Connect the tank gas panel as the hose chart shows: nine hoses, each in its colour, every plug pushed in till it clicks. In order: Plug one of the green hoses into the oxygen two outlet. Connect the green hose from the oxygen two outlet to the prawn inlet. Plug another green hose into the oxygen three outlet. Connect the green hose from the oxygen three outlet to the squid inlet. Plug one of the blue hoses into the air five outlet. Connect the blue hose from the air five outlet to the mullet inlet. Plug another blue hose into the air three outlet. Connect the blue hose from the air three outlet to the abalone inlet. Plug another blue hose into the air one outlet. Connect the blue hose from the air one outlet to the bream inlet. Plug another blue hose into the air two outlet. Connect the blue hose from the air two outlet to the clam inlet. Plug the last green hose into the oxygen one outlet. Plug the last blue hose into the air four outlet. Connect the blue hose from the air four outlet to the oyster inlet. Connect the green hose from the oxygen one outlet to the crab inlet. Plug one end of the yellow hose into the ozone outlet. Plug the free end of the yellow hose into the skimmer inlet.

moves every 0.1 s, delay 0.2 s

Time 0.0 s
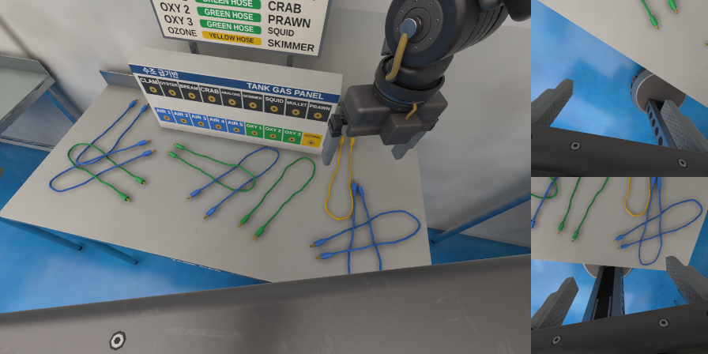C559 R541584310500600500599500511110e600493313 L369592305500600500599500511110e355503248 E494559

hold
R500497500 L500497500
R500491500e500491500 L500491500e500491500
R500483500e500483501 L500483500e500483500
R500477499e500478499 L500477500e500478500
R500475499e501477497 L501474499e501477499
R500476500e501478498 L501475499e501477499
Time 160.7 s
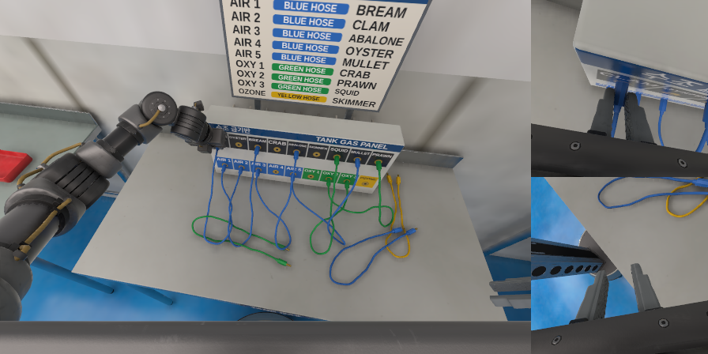C554 R622643276447584510559529575029e659533231 L461653392516587547598491484015e407599316 E500554

L502499502
L501499499
R500500502 L501499499
L501499499
R500500499
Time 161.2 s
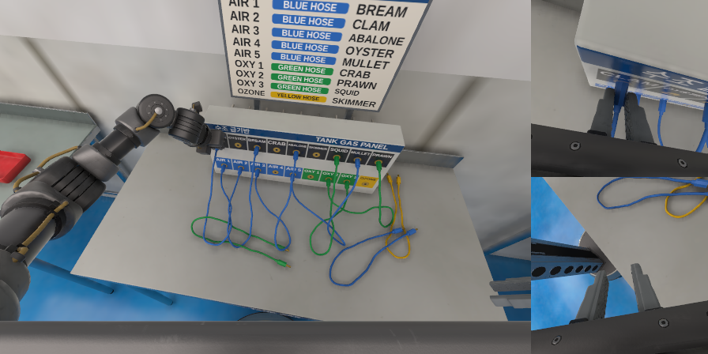C554 R622643276447584509559530575029e659533229 L460653390516586548598490484015e404600312 E500554

hold
L500500500500500500500
hold
hold
hold
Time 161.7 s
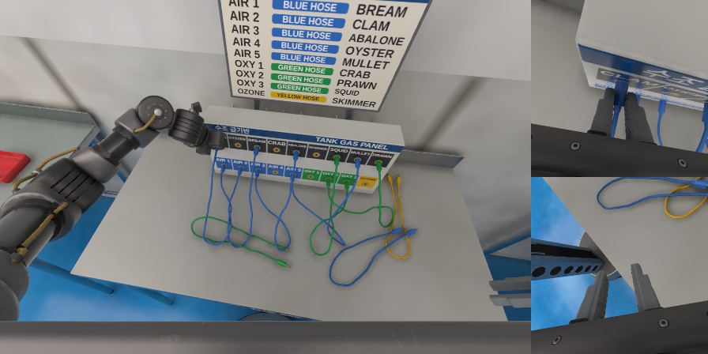C554 R622643276447584509559529575029e659533230 L460653390516586549598490484015e404600313 E500554

L500500499500500500515
hold
hold
hold
L499494498
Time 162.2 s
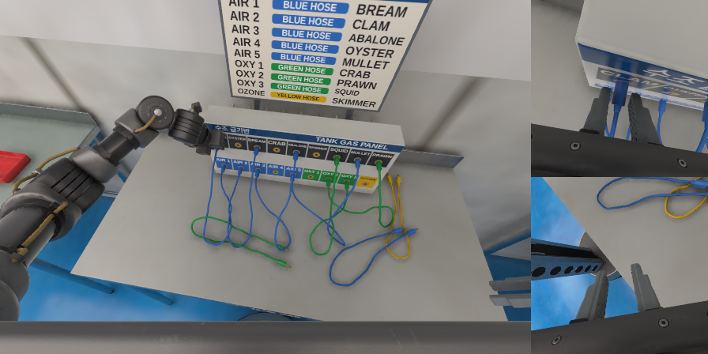C554 R622643276447584509559529575029e658533230 L460653390516586549598490484030e404600313 E500554

L498480494501501498500
R500500499 L501470486502505497500
L509471473503514496500
L517480463504523497500e474495490
L525498456504529499500e477498488
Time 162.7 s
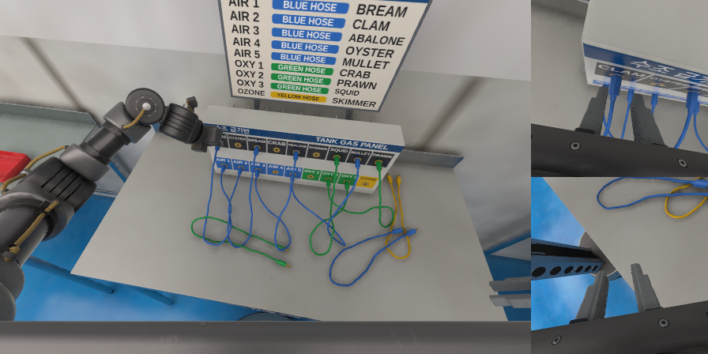C554 R622643276447584509559530575029e658533230 L461643384524583549596487474030e398599311 E500554

L530512453503533501500
L531520453503535501500
L531521453503536501500
L531521452503536501500
L531521452504535500500
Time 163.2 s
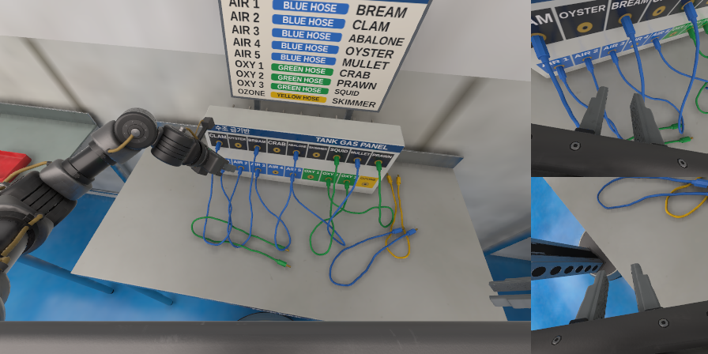C554 R622643276447584509559529575029e658533230 L477648359549581532564492424030e392602305 E500554

L529523452504535500500
L528525454503535501500
L526529457502535502500
L524534463502533503500
L519542473503529506500
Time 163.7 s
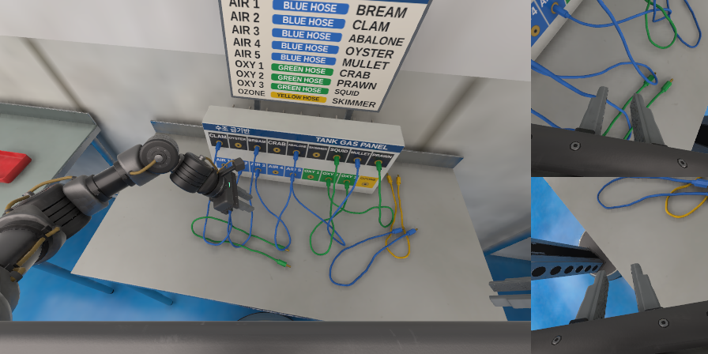C554 R622643276447584509559529575029e659533230 L493662334558581500503498400030e399609304 E500554

L513544483503525509500
L508535491503518508500
L504523497503511506500
L501511499
hold
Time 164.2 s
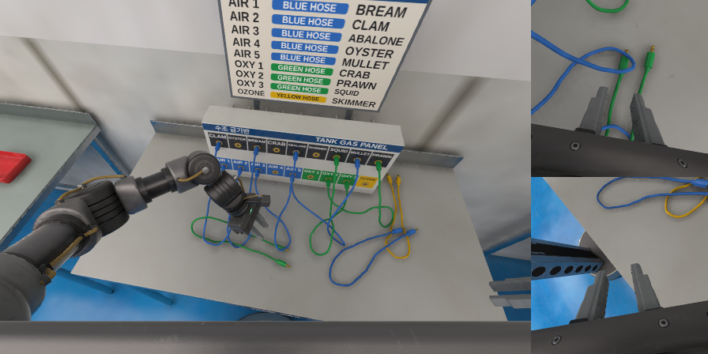C554 R622643276447584509559529575029e658533230 L499681325544588483463501407030e415611309 E500554

L499500499500500500500
hold
hold
L503514500500500501496
L504528500501500502500
